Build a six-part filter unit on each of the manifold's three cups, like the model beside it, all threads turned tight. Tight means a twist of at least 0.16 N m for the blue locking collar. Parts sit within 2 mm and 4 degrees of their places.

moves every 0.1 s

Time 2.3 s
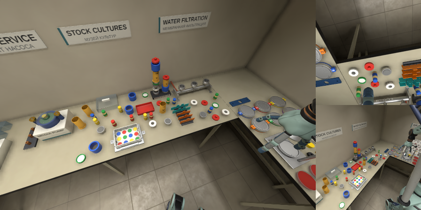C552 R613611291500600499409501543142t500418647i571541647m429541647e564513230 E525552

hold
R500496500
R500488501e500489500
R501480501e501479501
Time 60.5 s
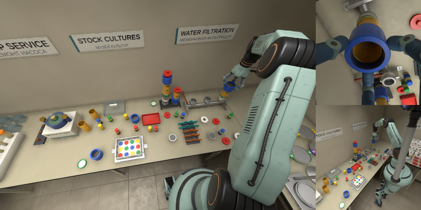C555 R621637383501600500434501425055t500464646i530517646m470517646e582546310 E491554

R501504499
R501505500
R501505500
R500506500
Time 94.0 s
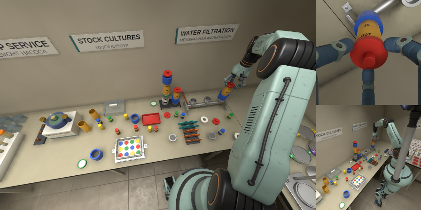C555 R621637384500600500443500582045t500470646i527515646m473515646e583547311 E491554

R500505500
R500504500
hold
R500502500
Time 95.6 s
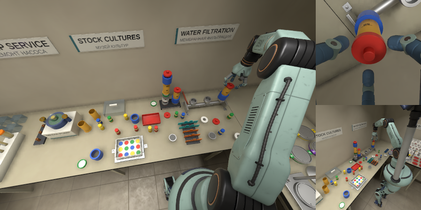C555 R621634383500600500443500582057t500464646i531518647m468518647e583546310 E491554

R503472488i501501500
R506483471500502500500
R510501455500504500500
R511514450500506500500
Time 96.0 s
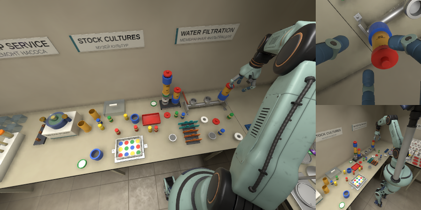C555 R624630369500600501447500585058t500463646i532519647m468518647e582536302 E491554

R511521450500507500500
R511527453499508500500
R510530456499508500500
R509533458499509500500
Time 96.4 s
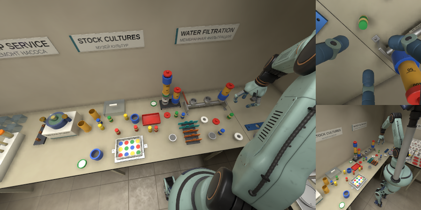C555 R628642349500600501457500590058t500463646i532519647m468518647e583530294 E491554

R509536459499509500500
R509538461500509500500
R508540462500509500500
R507540465499508500500
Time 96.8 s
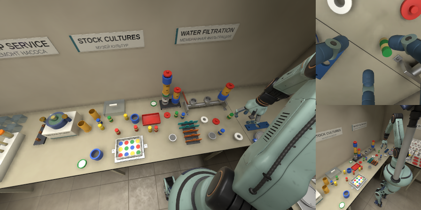C555 R631657334500600501468499595058t500463646i532519647m468518647e589532292 E491554

R507541466499508500500
R507540469500506500500
R506538472500505499500
R505532478500503499500
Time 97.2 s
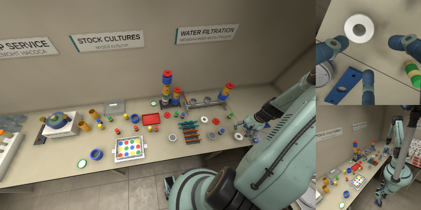C555 R634676320500600500478500598058t500463646i532519647m468518647e598538293 E491554

R504526484500502500500
R502518491
R501511496
R500505499
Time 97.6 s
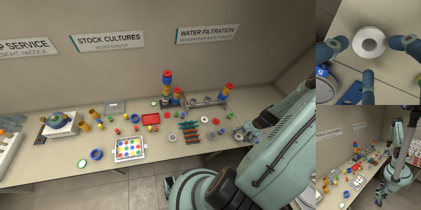C555 R635683316500600500479500598058t500463646i532519647m468518647e603543294 E491554

hold
hold
hold
R498504499
R496509499
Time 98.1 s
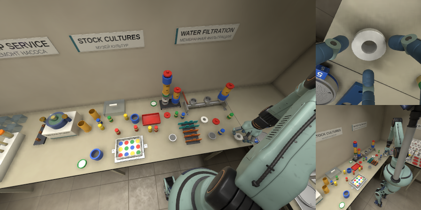C555 R635684316500600500479500598058t500463646i532519647m468518647e603544295 E491554

R497510500
R499508500t500505500i495497500m505497500
R500506500t500501500i498499500m502499500
R500503500t500504499i494496498m506496498
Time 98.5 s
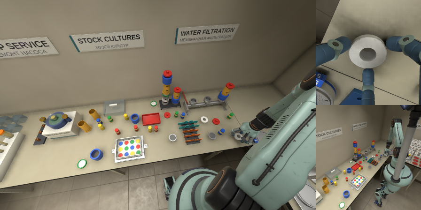C555 R634687316500600500479500598052t500466646i529517647m471517647e604546296 E491554

R500501500t500504500i496497500m504498500
hold
Rt500499501i501501501m499501501
Rt500501499i497498499m503498499
Rt500505498i492496497m508495497
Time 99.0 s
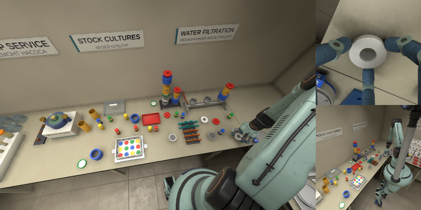C555 R634688316500600500479499598047t500467646i527516646m473515646e604546296 E491554

Rt500508497i490494496m510494496
R500499500
R500493500t500507498
R499485501
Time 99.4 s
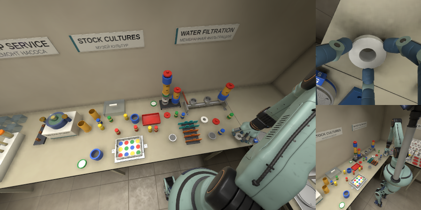C555 R634685316500600500479499598045t500468646i526515646m474515646e604545296 E491554

R494476505
R487470510499499500500
R478469518499496500500
R470471524500493500500
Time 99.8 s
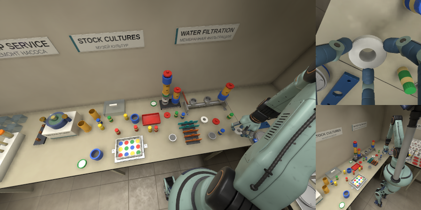C555 R627673322500600500475500597045t500468646i526515646m474515646e595537294 E491554

R465473528500492500500
R464475530500491500500
R465478532500489501500
R467479534500488501500
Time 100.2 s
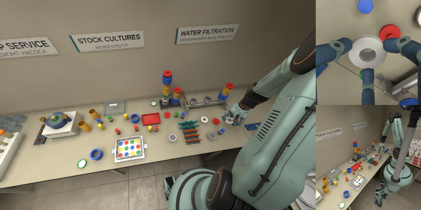C555 R614664333501600500463501593045t500468646i526515646m474515646e582530295 E491554

R471479536500488501500
R474478539500488501500
R477478542500488501500
R480479543501488500500
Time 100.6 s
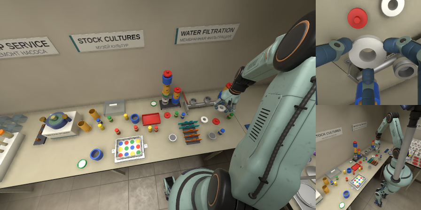C555 R601653353500600499445501583045t500468646i526515646m474515646e574529297 E491554

R484480544501489500500
R486481545500490501500
R488487544500492501500
R489494542501494500500
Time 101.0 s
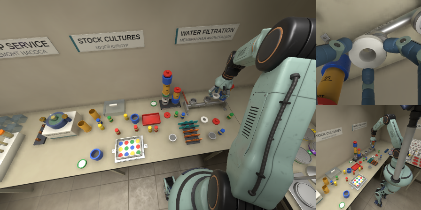C555 R596646370500600499435501576045t500468646i526515646m474515646e570534304 E491554

R492505532501496500500
R494514520501497500500
R497515510
R499510504
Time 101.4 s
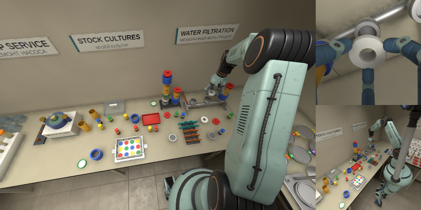C555 R593650380500600500431500573045t500468646i526515646m474515646e570541310 E491554

R501505500
hold
R500500499
hold
R500501500
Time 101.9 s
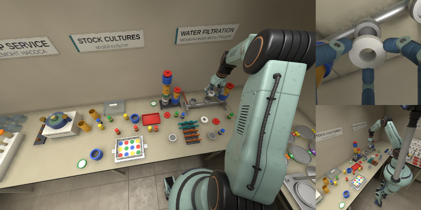C555 R593652380500600500431500573045t500468646i526515646m474515646e570541311 E491554

R500506501
R501512501
R501518501
R500522501
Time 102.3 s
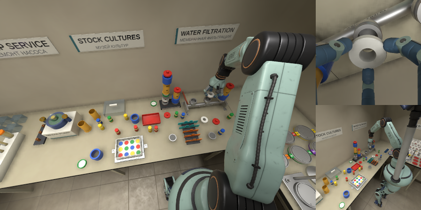C555 R594655380500600500431500573045t500468646i526515646m474515646e571544313 E491554

R500519500
R500515500
R500511500
R500509500
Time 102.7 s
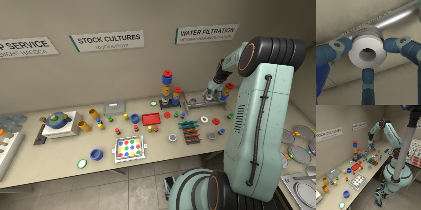C555 R594664380500600500431500573045t500468646i526515646m474515646e572548315 E491554

R500507500
R500505500
R500504500
R500503500
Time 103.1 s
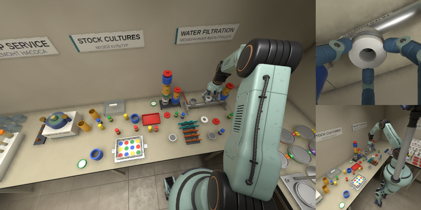C555 R594666380500600500431500573045t500468646i526515646m474515646e572549316 E491554

hold
hold
Rt500503499i496497499m505498499
R500500500t500501500i500500501m501500500
Rt500498500i502501500m498501500
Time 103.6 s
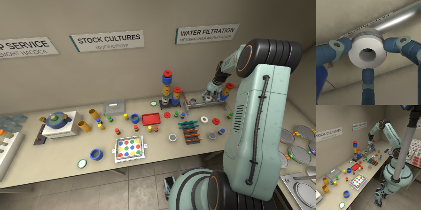C555 R594666380500600500431500573045t500468646i526515646m474515646e572549316 E491554

Rt500496500i503502500m497502500
Rt500497500
R500499500t500499500
R500494500t500499500i502501500m497501500
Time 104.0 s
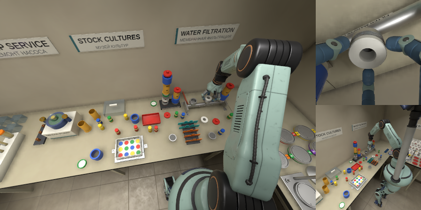C555 R594666380500600500431500573052t500465646i529517646m471517646e572549316 E491554

R500488499i502502500m497501500
R502481495t500499501m497501501
R505476490t500499501
R512481479500498500500
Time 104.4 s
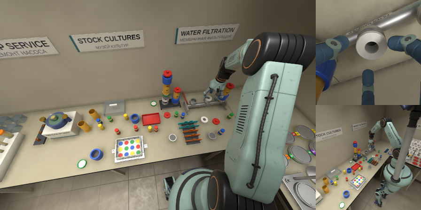C555 R595659378500600500431500573057t500464647i531518646m468518647e572544312 E491554

R517490467499496500500i501500500m500501500
R520499462499496500500
R520504462500496500500
R519507464500496500500
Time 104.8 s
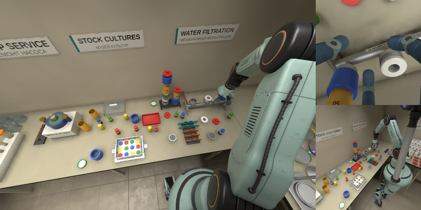C555 R602657363500600501427500569058t500463647i532518646m468519647e575536305 E491554

R517508467499496500500
R513511475499497500500
R508514485
R504513493500499499500
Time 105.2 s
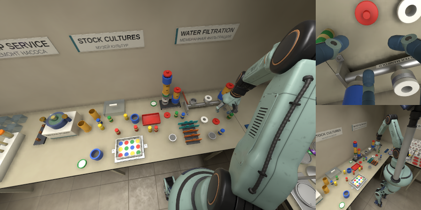C555 R608663351500600500424500565058t500463647i532518646m468519647e579535302 E491554

R502509497
R500504500
R500501500
hold
R500500500
hold
B500504500
